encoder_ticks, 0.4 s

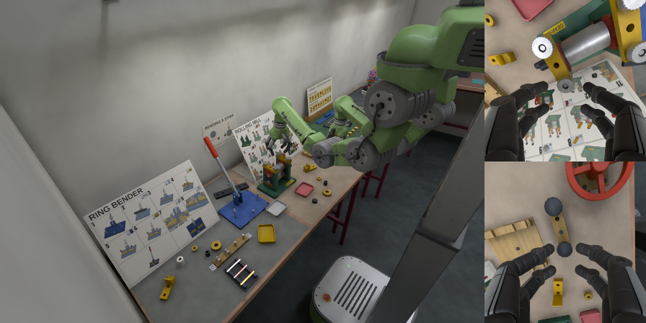R joints 13 -12 24 98 56 -142 -123, 411 -270 95, 0 1 -100, -97 25 0, 30, tips 18 -23 146, 18 23 146, -18 22 146, -18 -22 147. L joints -18 11 36 63 137 126 35, 574 28 169, 14 -8 -99, 48 88 0, 49, tips 19 33 147, 18 -32 146, -18 -32 146, -18 32 146. Torso joints 830. Base. Camera -63 849 841, 61 -55 -58, -71 -71 -7
2192,1917,2320,3161,2688,427,654,30,18,-23,146,18,23,146,-18,22,146,-18,-22,147,1842,2176,2461,2764,3608,3486,2448,49,19,33,147,18,-32,146,-18,-32,146,-18,32,146,830,0,0,2048

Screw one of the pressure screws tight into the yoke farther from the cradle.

2189,1924,2303,3175,2684,428,521,29,18,-22,146,18,22,146,-18,22,146,-18,-22,146,1898,2122,2536,2797,3544,3595,2417,49,19,33,147,18,-32,146,-18,-32,146,-18,32,146,830,0,0,2048
